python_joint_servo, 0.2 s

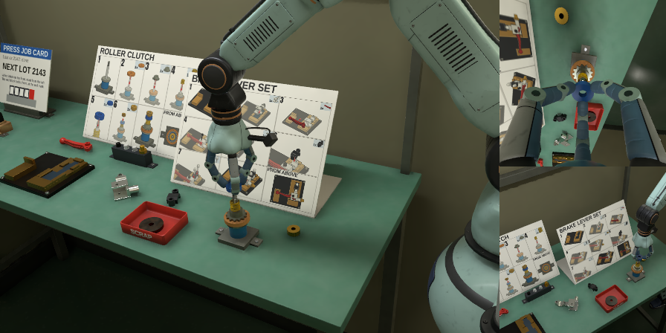R joints -16 28 97 -2 49 -60, 496 138 148, 1 0 -100, 22 98 0, 27, tips 0 -21 146, 19 11 146, -19 11 146. Torso joints 306. Base. Camera -124 800 714, 56 -65 -50, -78 -62 -7
arm.servo_j([-0.271, 0.495, 1.691, -0.037, 0.858, -1.054])
arm.gripper.move(0.027)
arm.move_thumb(0.000, -0.021, 0.146)
arm.move_index(0.019, 0.011, 0.146)
arm.move_middle(-0.019, 0.011, 0.146)
torso.move(0.306)
base.move(0.000, 0.000, 0.000)

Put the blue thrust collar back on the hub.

arm.servo_j([-0.271, 0.500, 1.695, -0.038, 0.848, -1.054])
arm.gripper.move(0.013)
arm.move_thumb(0.000, -0.011, 0.142)
arm.move_index(0.007, 0.003, 0.140)
arm.move_middle(-0.008, 0.003, 0.141)
